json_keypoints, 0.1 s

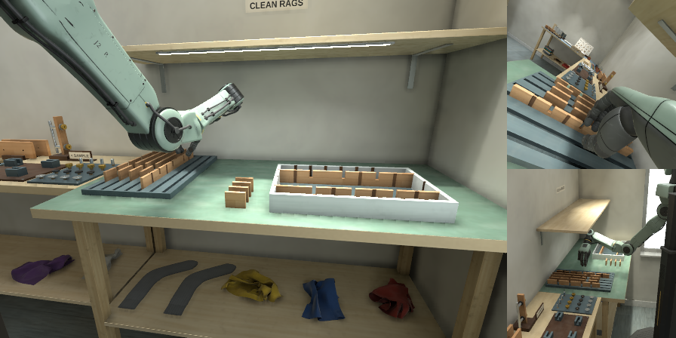R 359 500 96, -22 17 -96, -75 60 28, 16, tips 19 39 149, 30 74 150, 8 74 150, -13 48 79. Base. Camera 255 -464 295, 35 89 -28, 93 -37 -2
{"arm": {"points": [386.2, 480.0, 211.7, 372.9, 489.2, 91.5, 346.0, 510.9, 101.5], "thumb": [18.9, 38.6, 148.5], "index": [30.2, 73.5, 149.5], "middle": [7.9, 73.7, 149.8], "ring": [-13.2, 48.0, 79.3]}, "base": [0.0, 0.0, 0.000]}

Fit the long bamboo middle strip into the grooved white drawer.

{"arm": {"points": [357.3, 506.0, 207.8, 341.5, 515.3, 87.9, 312.4, 533.8, 98.5], "thumb": [19.0, 37.9, 148.4], "index": [30.3, 73.9, 150.1], "middle": [7.8, 73.7, 149.7], "ring": [-13.1, 47.9, 79.4]}}
